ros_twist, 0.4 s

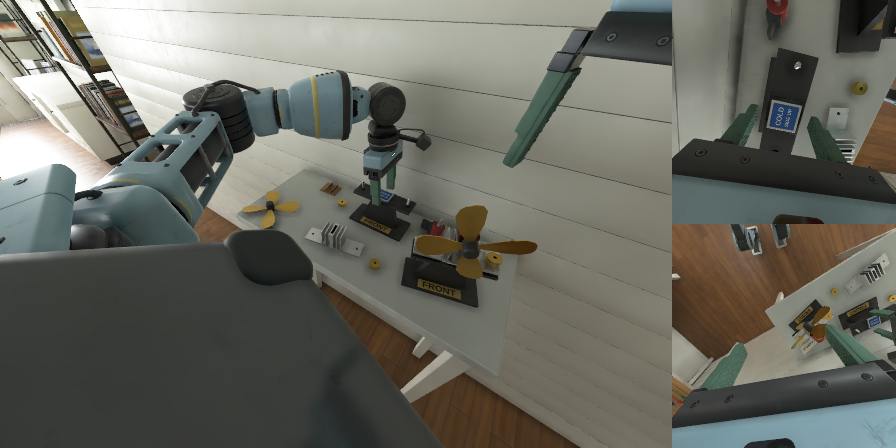R 428 56 1162, 0 0 -100, 0 100 0, 110. L 562 363 906, 5 -15 -99, -95 -30 -1, 70. Base. Head 53 45. Camera 181 65 1260, 43 56 -71, 80 -60 0

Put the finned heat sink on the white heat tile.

right_twist: {linear: {x: 0.000, y: 0.000, z: 0.000}, angular: {x: 0.00, y: 0.00, z: 0.00}}
right_gripper: {position: 0.110}
left_twist: {linear: {x: -0.073, y: 0.011, z: 0.034}, angular: {x: 0.17, y: -0.10, z: -1.08}}
left_gripper: {position: 0.070}
cmd_vel: {linear: {x: 0.000, y: 0.000}, angular: {z: 0.000}}
head: {pan: 0.00, tilt: 0.00}
